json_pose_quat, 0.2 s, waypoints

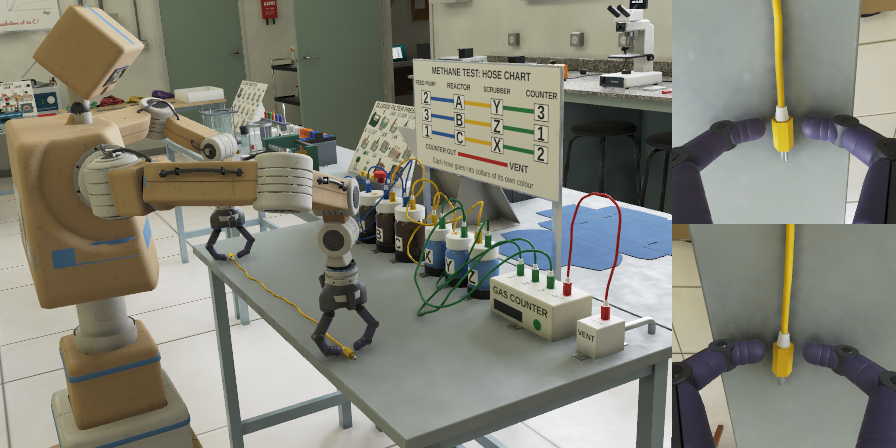R 393 -358 3, 0 0 -100, 100 -3 0, 27, tips 0 -22 130, 0 22 130. L 391 327 2, 0 0 -100, -100 9 0, 26, tips 0 22 130, 0 -21 131. Base. Camera -149 -1514 629, 41 87 -28, 90 -44 -7
{"right": {"position": [0.393, -0.358, 0.003], "rotation": [0.002, 0.718, 0.696, 0.000], "gripper": 0.027, "thumb": [0.000, -0.022, 0.130], "index": [0.000, 0.022, 0.130]}, "left": {"position": [0.391, 0.327, 0.002], "rotation": [0.002, 0.676, -0.737, 0.001], "gripper": 0.026, "thumb": [0.000, 0.022, 0.130], "index": [0.000, -0.021, 0.131]}, "base": [0.000, 0.000, 0.000]}

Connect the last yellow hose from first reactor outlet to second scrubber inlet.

{"right": {"position": [0.393, -0.359, 0.004], "index": [0.000, 0.021, 0.130]}, "left": {"position": [0.391, 0.326, 0.001]}}
